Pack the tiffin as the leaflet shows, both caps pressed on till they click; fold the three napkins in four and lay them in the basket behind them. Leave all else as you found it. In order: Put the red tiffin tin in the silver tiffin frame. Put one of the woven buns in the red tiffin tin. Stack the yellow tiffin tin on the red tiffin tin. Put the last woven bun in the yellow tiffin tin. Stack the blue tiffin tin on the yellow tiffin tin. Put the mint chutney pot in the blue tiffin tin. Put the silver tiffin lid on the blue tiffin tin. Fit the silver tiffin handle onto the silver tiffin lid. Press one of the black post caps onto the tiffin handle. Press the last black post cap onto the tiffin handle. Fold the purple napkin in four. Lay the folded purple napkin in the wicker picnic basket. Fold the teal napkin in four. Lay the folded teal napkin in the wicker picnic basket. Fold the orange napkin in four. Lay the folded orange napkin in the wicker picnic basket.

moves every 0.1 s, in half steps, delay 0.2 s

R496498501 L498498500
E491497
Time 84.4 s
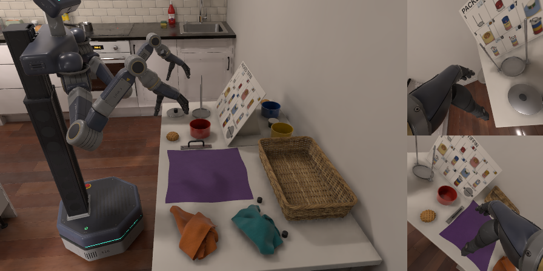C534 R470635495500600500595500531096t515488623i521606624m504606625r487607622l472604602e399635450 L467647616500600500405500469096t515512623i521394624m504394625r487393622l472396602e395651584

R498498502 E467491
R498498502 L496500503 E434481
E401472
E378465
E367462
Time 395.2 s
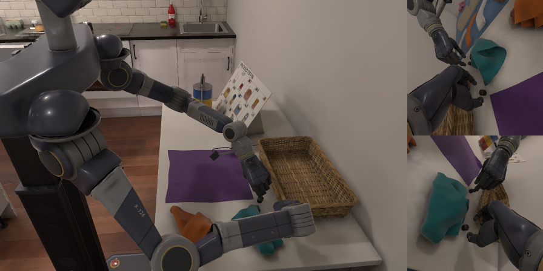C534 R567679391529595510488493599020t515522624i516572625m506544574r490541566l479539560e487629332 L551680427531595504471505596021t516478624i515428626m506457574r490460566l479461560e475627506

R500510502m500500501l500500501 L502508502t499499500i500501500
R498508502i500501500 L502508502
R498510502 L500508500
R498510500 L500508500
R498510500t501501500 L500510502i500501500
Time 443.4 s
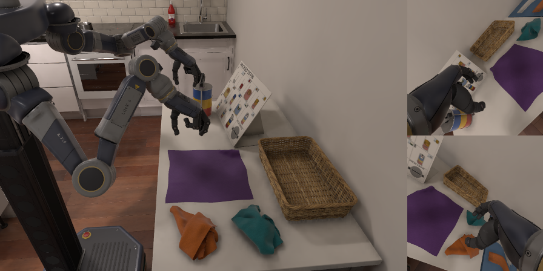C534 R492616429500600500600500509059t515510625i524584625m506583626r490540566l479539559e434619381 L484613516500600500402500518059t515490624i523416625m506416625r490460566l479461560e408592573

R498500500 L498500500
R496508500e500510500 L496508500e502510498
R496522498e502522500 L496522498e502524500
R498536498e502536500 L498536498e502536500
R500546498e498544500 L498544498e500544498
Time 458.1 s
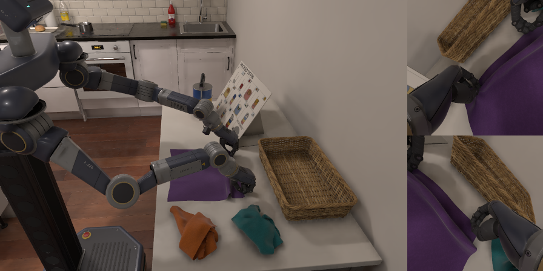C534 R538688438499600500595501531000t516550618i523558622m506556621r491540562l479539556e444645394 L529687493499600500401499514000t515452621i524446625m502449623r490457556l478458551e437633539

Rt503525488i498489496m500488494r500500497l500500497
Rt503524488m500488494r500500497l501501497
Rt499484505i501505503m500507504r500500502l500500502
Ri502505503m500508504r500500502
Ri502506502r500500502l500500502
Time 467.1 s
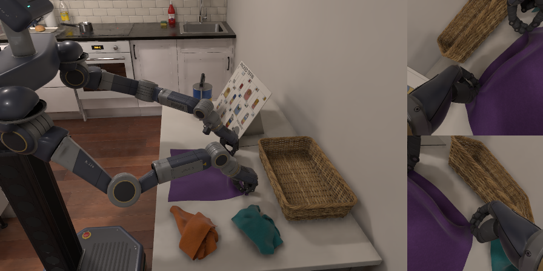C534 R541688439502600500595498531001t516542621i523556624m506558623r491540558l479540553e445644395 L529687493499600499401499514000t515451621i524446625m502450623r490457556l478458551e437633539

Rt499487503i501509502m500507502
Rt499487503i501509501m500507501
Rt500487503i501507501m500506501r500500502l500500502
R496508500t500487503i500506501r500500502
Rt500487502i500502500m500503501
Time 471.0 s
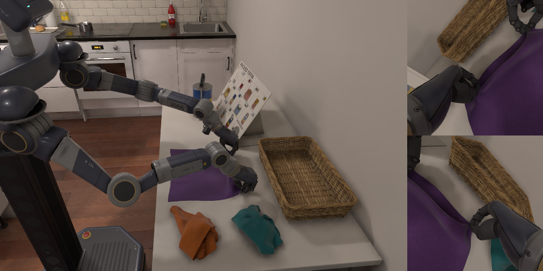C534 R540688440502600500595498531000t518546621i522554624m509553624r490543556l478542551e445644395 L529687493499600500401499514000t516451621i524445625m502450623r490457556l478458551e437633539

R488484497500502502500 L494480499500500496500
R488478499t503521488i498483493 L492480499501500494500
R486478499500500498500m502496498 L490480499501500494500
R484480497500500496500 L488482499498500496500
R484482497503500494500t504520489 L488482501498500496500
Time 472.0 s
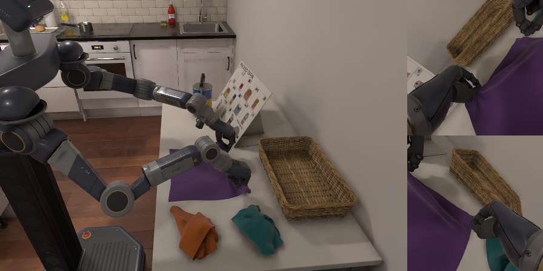C534 R534680438506600502595493530000t516550620i519557626m505541618r490543556l478542551e441649391 L526678493508600499401508514000t516450620i524445625m502450622r490457556l478458551e433634545

R498498500 L498498500
Rt501517491i496484493m500500501r500501498l500501499
Rt500509496i497489496m499503503l500501498
R498500500t499502498i498492498m499506504
Rt498500499i498494498m499507504r500499500l500499500
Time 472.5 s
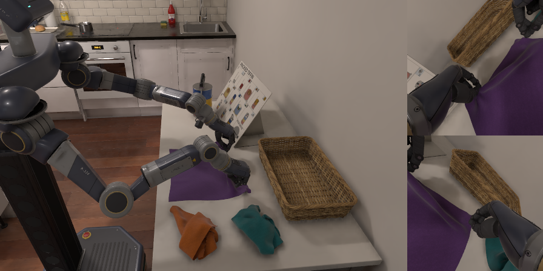C534 R534679438506600502595493530000t517551620i525555626m506542619r490543555l478542550e440649390 L526678492508600499401508515000t516450620i524445625m502450622r490457556l478458551e433634545

R500500502t498494501i499497499m499509505r500497503l501499502 L498500500
R500500504t497484502i500506500m499516505r500497511l501498507
R500502504500500502500t497488503i500503501m499512505l501498507
R500502502t498484502i500509500m500514502
R500502502498500502500t499494501i499503500m501504501r500500503
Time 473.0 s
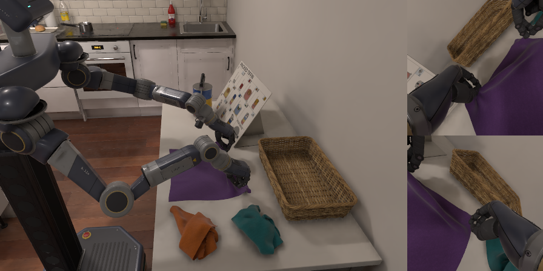C534 R534680439506600502595494530000t515541622i525557626m504554624r490540561l478541554e440649391 L526678492508600499401508515000t516450620i524445625m502450622r490457556l478458551e433634545

R500500502t500491501i499507500m502508500l500500502
R500500502500500502500t500498501i499502500m501502500r500500501
R500502502t501493500i500507499m501507499
R500502502t501499500i500501499m500501500l500500501
R500502504500500502500t501494500i500506499m501507499
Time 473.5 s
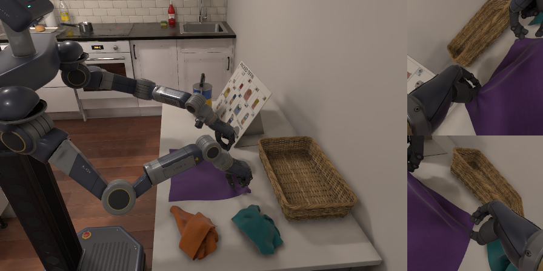C534 R535680440504600501595496530020t514529624i524564626m505564626r490540566l478540558e442648392 L526678492508600499401508515000t516450620i524445625m502450622r490457556l478458551e433634545

R500502504t500498501i500501500m501502500
R500502502t500493500i500507500m501507500l501499501
R500500502498500500500t500498500i500502500m500501500
R500500502498500502500t500493500i500507500m500507500
R500502502t500499500i500501500m500501500
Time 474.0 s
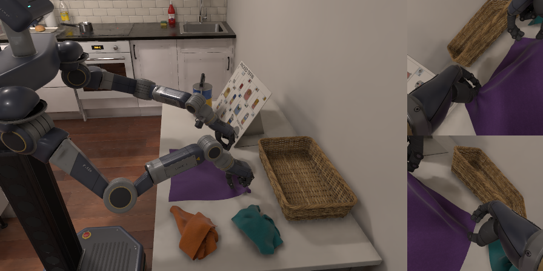C534 R535682440503600501595497530034t515522624i524571625m507571625r490540566l479539560e442647393 L526678492508600499401508515000t516450620i524445625m502450622r490457556l478458551e433634545

R500502502t500493500i500507500m500507500
R500502502500498502500t500499500i500501500m500501500
R500504502t500493500i500507500m500507500
R500510502t501499500i500501500m500501500
R498516502t501495500i500505500m500505500
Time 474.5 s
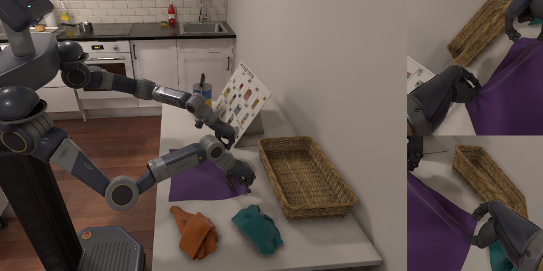C534 R536682441501600500595499531045t514517624i524577625m507577625r490540566l479539560e444646394 L526678492508600499401508515000t516450620i524445625m502450622r490457556l478458551e433634545

R498518500
R498514500
R498508500t500498500
R498504500
hold
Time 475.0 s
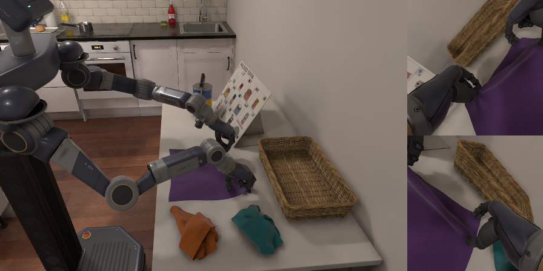C534 R536687441501600500595499531055t515512624i524582625m507582625r490540566l479539560e443647395 L526678492508600499401508515000t516450620i524445625m502450622r490457556l478458551e433634545

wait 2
R496500500
R496502500
R498504498
R498504498
hold
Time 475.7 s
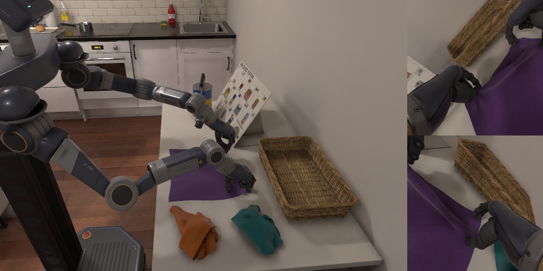C534 R536687441501600500595499531056t515511624i524582625m507582625r490540566l479539560e443647395 L526678492508600499401508515000t516450620i524445625m502450622r490457556l478458551e433634545

R498506500
hold
Rt499501500
Rm499501500
Ri499501500
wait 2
Rt500503500i500499500
Rt500510500i500495500m501496500r500500499l500500499
Rt501518498i500492499m500492499r500500497l500500497
Rt501521497i499490499m500490498
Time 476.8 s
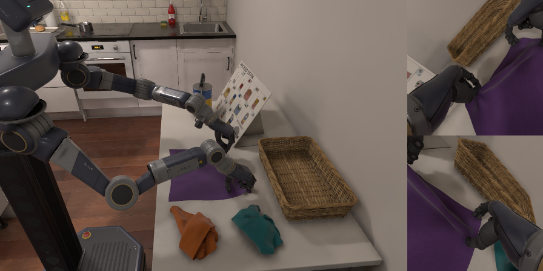C534 R536687442501600500595499531056t515511624i523582625m506582625r490540566l479539560e443647395 L526678492508600499401508515000t516450620i524445625m502450622r490457556l478458551e433634545

Rt501518497i500491499m500491498r500500497l501500497
Rt500507499i500493500m500494500r500500497l501501497
Rt500500501i500496500l501500498
Rt500494501i500500501m500501501r500501500l500500501
Rt499489502i500504501m500505501r500501503
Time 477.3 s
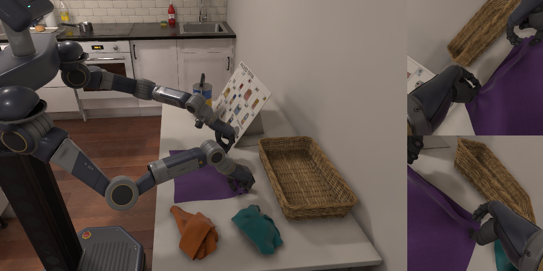C534 R536688442501600500595499531023t516533622i523570625m506570624r490540562l479540555e443647395 L526678492508600499401508515000t516450620i524445625m502450622r490457556l478458551e433634545

Rt499487502i501506501m500506501
Rm500505501r499501503l500500502
Rt500492501i501506500r500500502
Rt500493501i500504500l500500502
Rt500493500r500499501
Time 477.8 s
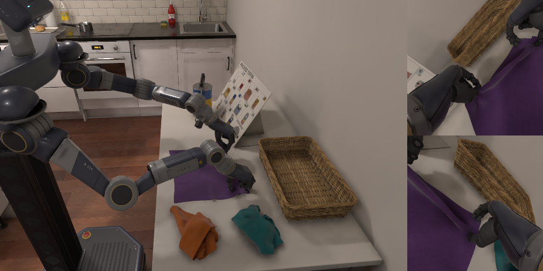C534 R536687441501600500595499531039t515521624i524575626m506576625r490541565l479539558e443647395 L526678492508600499401508515000t516450620i524445625m502450622r490457556l478458551e433634545

Rt500500501i499500500l500500501
Rt501507499i500496499m500497499
R496508498t501515498i500493499m500494499r500500497l500500498
Rt502520496i499490499m500491498l501500497
R498506500t501518496i499492499m500492498r500500497
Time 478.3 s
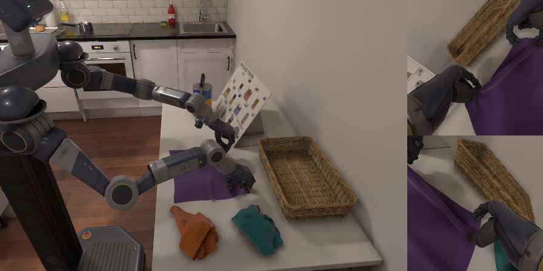C534 R536687441501600500595499531039t515521624i524575625m506575625r490540566l479539559e443647395 L526678492508600499401508515000t516450620i524445625m502450622r490457556l478458551e433634545

R496506500i499493499m500494499r500500497l501501497
Rt500503500r500500497
Rt500497502i500498501m500499501r500500497l500500498
R496506498r500500497l500500498
Ri501499501m500499501l500500498
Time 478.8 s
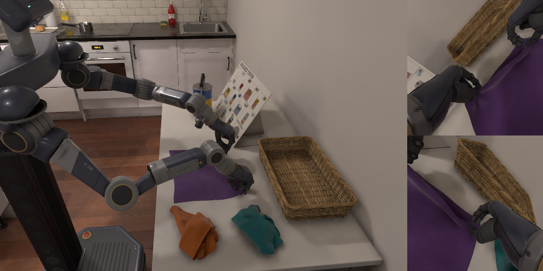C534 R536688441501600500595499531010t516540621i523565624m506565623r490540561l479540555e443647395 L526678492508600499401508515000t516450620i524445625m502450622r490457556l478458551e433634545

R496508498t499497501r500501498l500501498
R496510500t499496502m500500501
Rt499497501r500502500l500501500
Rt499497501r500501501l500500502
Rt499500500i500499500m500499500r500501502
Rt500505499i500497500m500497499
Rt501510497i499494499m500494498r499500499l500500499
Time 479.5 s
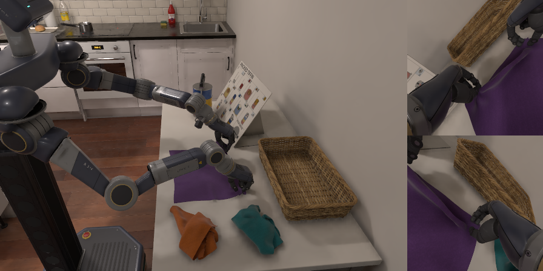C534 R536688441502600501595498531012t516537623i523564625m506564624r490541558l478541553e443647395 L526678492508600499401508515000t516450620i524445625m502450622r490457556l478458551e433634545

Rt501513495i499493498m500493497r499501498
R494510497t501511496i499493498m500494498l500501498
R494510497r500501498
Rl500501499
Ri500495499m500496499
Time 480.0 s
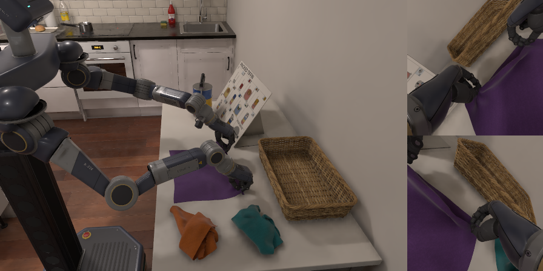C534 R536688442502600501595498531000t516545620i523559623m506559623r490542558l478541553e443647395 L526678492508600499401508515000t516450620i524445625m502450622r490457556l478458551e433634545

Rm500495499
R494512497t501508498i499494499l501500499
Rt501508497
Rt501509497i499494499m499495498r500501499
R494512497t501509496i499493498m499494497
hold
Rt501510496
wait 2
R496504498
R494508497
R494506499m500494498
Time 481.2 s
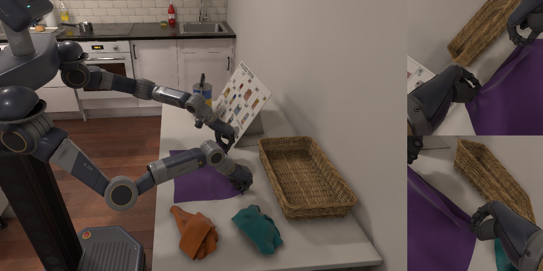C534 R536688442502600501595498531000t516546621i523558624m506557624r490543556l478542551e443647395 L526678492508600499401508515000t516450620i524445625m502450622r490457556l478458551e433634545

R494502497
R496496498
R496492500
R494488499500502500500i499493498
R494486497i499493498
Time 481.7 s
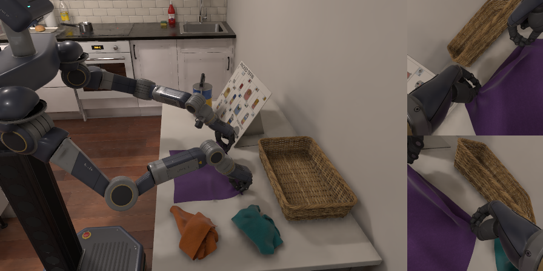C534 R536687441501600500595499531000t516545621i523558624m506557624r490543556l478542551e443647395 L526678492508600499401508515000t516450620i524445625m502450622r490457556l478458551e433634545

R492486497
R492486499500500498500t502511496m500494498
R490488499500500496500i499493498
R490488499m500494497
R490488497500500498500t502511495i499492497m500493497
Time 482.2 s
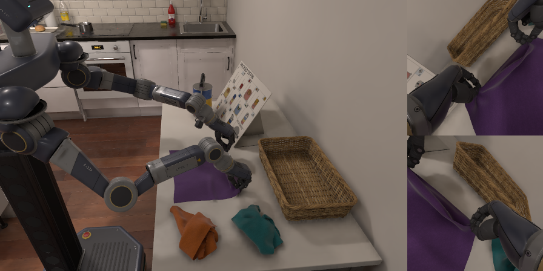C534 R535684441501600500595499530000t515545621i523557624m506556624r490543556l478542551e442648394 L526678492508600499401508515000t516450620i524445625m502450622r490457556l478458551e433634545

R492488497500500496500t501512495
R492488497
R490490499502500498500m499493497
R490490499502500498500
R492492499500500498500
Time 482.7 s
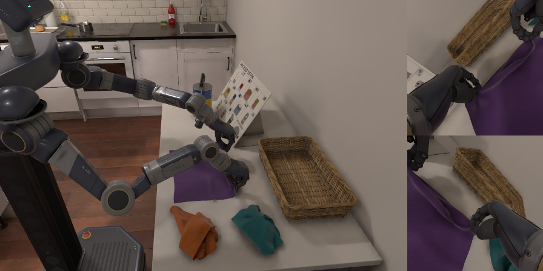C534 R533681441504600501595496530000t516547621i523554624m507556624r490543556l478542551e441649392 L526678492508600499401508515000t516450620i524445625m502450622r490457556l478458551e433634545

R494492499500500498500
hold
hold
hold
hold
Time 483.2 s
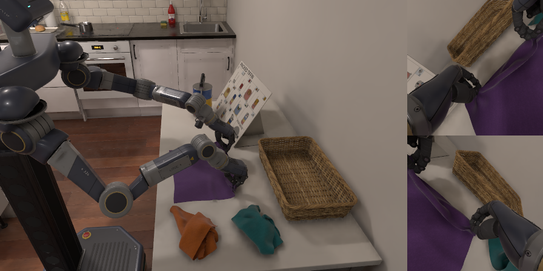C534 R532680440506600502595494530000t516547621i523554624m506556624r490543556l478542551e439651391 L526678492508600499401508515000t516450620i524445625m502450622r490457556l478458551e433634545

hold
hold
hold
hold
hold
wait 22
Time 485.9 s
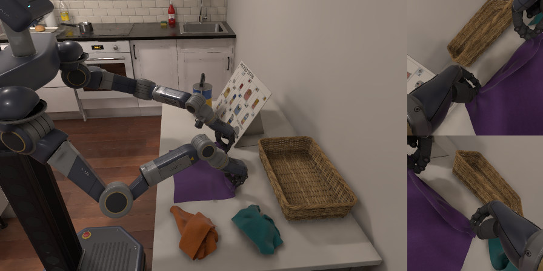C534 R532680441506600502595494530000t516547621i523555624m506555624r490543556l478542551e439651392 L526678492508600499401508515000t516450620i524445625m502450622r490457556l478458551e433634545

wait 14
R494494497500500498500 L496496500500500498500
R492490497500500496500 L492492499
R488486497503498494500 L488488499498500496500
R484480499503498494500 L484484499499500492500
R480474496503500492500 L480480498499500492500
R478472494503500490500 L478476500499500492500
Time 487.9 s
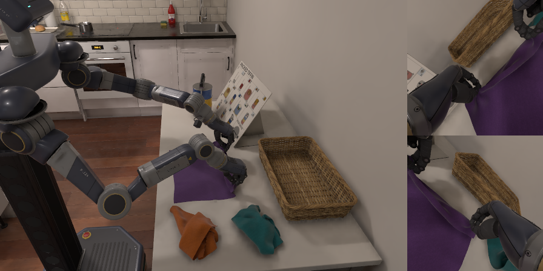C534 R531678440508600503595491530000t516548621i523555624m506555624r490543556l478542551e438652390 L525677492509600499402509515000t516450620i524445625m502450622r490457556l478458551e432634546

R478472496503500490500 L476476498499500490500
R478472496503500490500 L474478498499500490500
R474474496503500490500 L474480498497500490500
R474474496503498490500 L474480498497500490500
R472476494503498492500 L472482497499500492500t504480488
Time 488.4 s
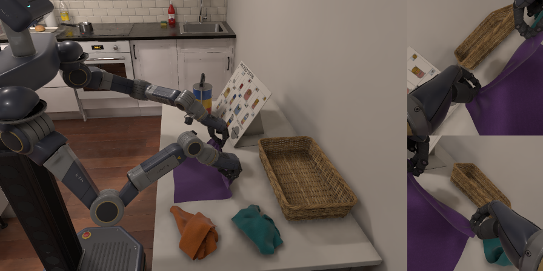C534 R526671439517598505594482530000t516548621i523555624m506555624r490543556l478542551e433656388 L519671492518598498403518514000t516449620i524445625m502450622r490457556l478458551e427637551

R470478493503500492500 L472484497501500492500t504483490m503509495e485506513
R468482493503500490500 L472484497499500492500e483508513
R468484493503500492500 L470484497499500492500e479512510
R468484493503500492500 L468488497499500492500m501511494e477516508
R466486493503500490500 L468492497499500490500e475518506
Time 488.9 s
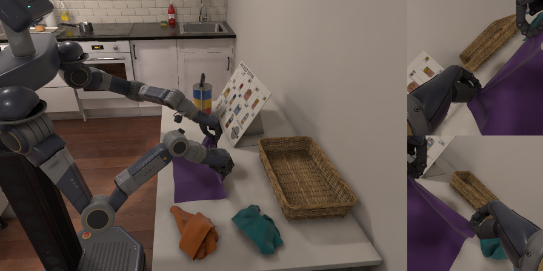C534 R519665438526596508591473530000t516548621i523554624m506555624r490543556l478542551e426661386 L513666491527596496405527514000t516445619i525445625m504450623r490457556l478458551e421641554

R465492493503500490500 L468496497499500490500i494518492
R464496495503500492500e460518498 L468498497499500490500
R464502495503500492500e456520502 L468504497499500492500
R465508493503500490500e449524509 L468508497499500492500i496523490
R466512493503500492500 L468512497499500492500
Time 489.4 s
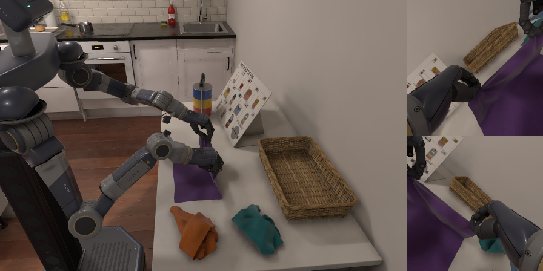C534 R510662436534594511589465529000t516548621i523554624m506555624r490543556l478542551e416666386 L505664490536593495408536513000t520446619i523440627m507449624r490457556l478458551e413646556

R466514495503500492500 L470512497499500492500t499482490
R466514497503500492500 L470512497499500492500t499482489
R466516495503500492500 L470514497501500492500
R468516495503500492500 L470514495501500492500t499481489
R468516495503500492500 L472514497499500492500
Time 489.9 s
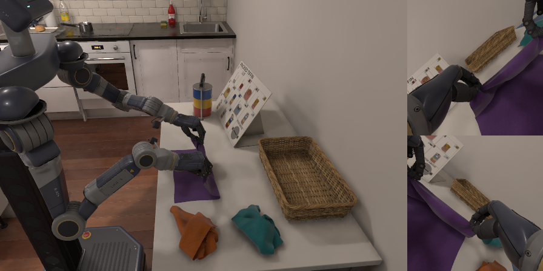C534 R501665435541590513586457528000t516548621i523554624m506555624r490543556l478542551e400673391 L497667490543590494411544512000t521446619i526441627m507452622r490457556l478458551e403654555

R468518495503500492500 L472514497499500492500
R470518495501500492500 L472516497499500494500m498509495e458516494
R470518495501500492500 L472518497499500494500
R470520495503500494500 L474518498499500494500t499481488
R470522495502500496500 L474518496
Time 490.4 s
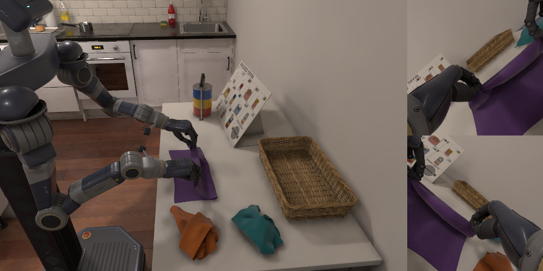C534 R493670434548586515582450527000t516548621i523554624m506555624r490543556l478542551e382676403 L490671489550587493414550512000t521446620i526442627m506454621r490457556l478458551e390661552

R472522494501500494500 L476520496500500496500
R474522496501500494500 L476520498501500494500t502484490
R474522496502500496500 L476520498499500494500i494519492
R474520496502500496500 L478516498t504489493m500501499
R478518496502500496500 L480516496500500498500
